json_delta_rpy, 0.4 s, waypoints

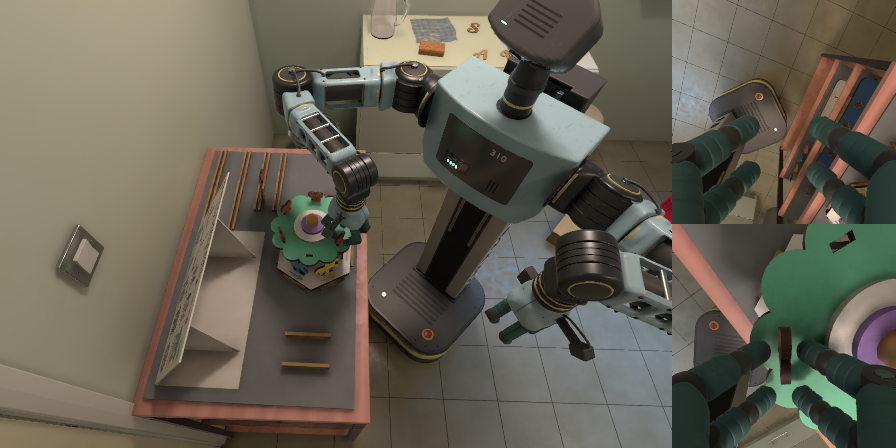R 385 -134 177, 2 -8 -100, 22 -97 8, 17, tips 19 -16 130, 19 16 131, -19 14 130, -19 -14 130. L 360 250 307, 0 0 -100, 91 -41 0, 33, tips 19 25 131, 19 -25 131, -19 -25 131, -19 25 131. Base. Camera 717 186 936, -37 -39 -84, -72 69 0

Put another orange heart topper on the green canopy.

{"right": {"position": {"x": -0.6, "y": -9.6, "z": 48.2}, "grip": 0.20, "thumb": {"thumb_x": 0.0, "thumb_y": -2.5, "thumb_z": 0.9}, "index": {"index_x": 0.0, "index_y": 3.5, "index_z": 0.0}, "middle": {"middle_x": 0.0, "middle_y": 5.0, "middle_z": 0.8}, "ring": {"ring_x": 0.0, "ring_y": -5.0, "ring_z": 1.0}}, "left": {"position": {"x": -0.2, "y": 0.0, "z": 0.0}, "thumb": {"thumb_x": 0.0, "thumb_y": -0.3, "thumb_z": 0.1}, "index": {"index_x": 0.0, "index_y": -0.3, "index_z": 0.1}, "middle": {"middle_x": 0.0, "middle_y": -0.1, "middle_z": 0.0}, "ring": {"ring_x": 0.0, "ring_y": -0.8, "ring_z": -0.5}}, "base": {"forward": 0.0, "left": -0.1, "turn_left": 0.0}}
